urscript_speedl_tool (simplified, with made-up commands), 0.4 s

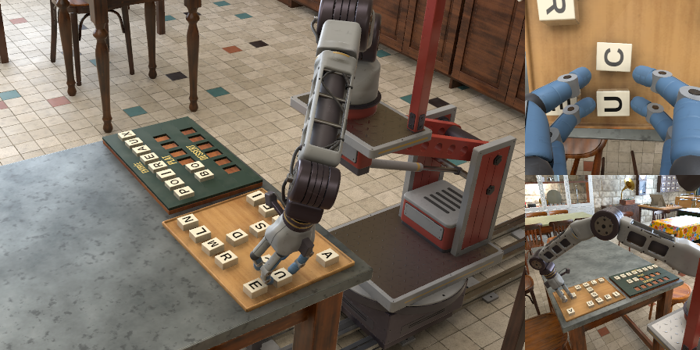R 64 903 1140, -21 94 27, 80 1 60, 41, tips 18 -28 146, 18 28 146, -18 28 147, -18 -28 147. Base. Camera 936, 2 52 85, 100 -4 0

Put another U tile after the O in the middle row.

speedl(in_tool([0.000, 0.000, 0.000, 0.00, 0.00, 0.00]), a=5)
rq_move(191)
set_thumb([0.000, 0.011, -0.001])
set_index([0.000, -0.020, -0.003])
set_middle([0.000, -0.021, -0.003])
set_ring([0.000, 0.021, -0.004])
set_base([0.000, 0.000, 0.000])
